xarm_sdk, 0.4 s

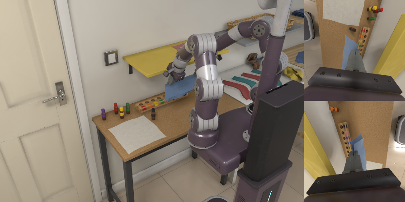R 449 -111 293, 47 1 -88, -88 0 -47, 2. L 452 72 293, 46 0 -89, 89 0 46, 2. Base. Camera -604 866 1027, 71 -45 -54, -55 -84 -2
right.set_servo_cartesian([449.1, -110.9, 293.0, -151.9, 0.6, -89.8])
right.set_gripper_position(19)
left.set_servo_cartesian([452.1, 71.8, 293.0, 152.8, 0.0, 90.3])
left.set_gripper_position(17)
base.move(0.0, 0.0, 0.0)

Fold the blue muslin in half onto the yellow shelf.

right.set_servo_cartesian([449.6, -111.3, 334.3, -151.8, 0.5, -89.9])
right.set_gripper_position(12)
left.set_servo_cartesian([452.0, 71.9, 333.9, 152.8, 0.0, 90.3])
left.set_gripper_position(13)
